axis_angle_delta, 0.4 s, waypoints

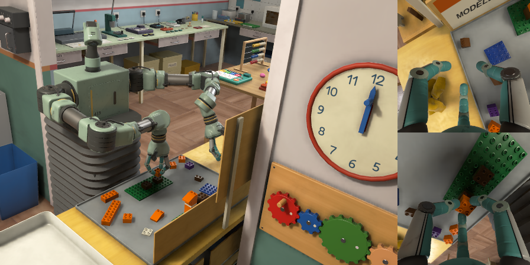R 405 44 870, 1 3 -100, -100 -5 -2, 25, tips 0 -17 143, 20 10 145, -21 8 145. L 571 267 934, 47 5 -88, 11 -99 1, 56, tips 0 36 146, 31 -18 146, -31 -18 147. Base. Camera 1359 -930 1723, -55 71 -44, 76 64 8

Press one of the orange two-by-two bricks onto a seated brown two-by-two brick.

right position: 0.0 -0.1 -0.4; rotation: -0.58 0.66 -0.49 1.2; gripper: 1.0; thumb: 0.0 0.7 -0.3; index: -2.4 -0.7 -1.3; middle: 2.4 -0.5 -1.2
left position: 0.0 0.0 0.0; gripper: 5.6; index: 0.0 0.0 0.0; middle: 0.0 0.0 0.0
base: 0.0 0.0 0.0
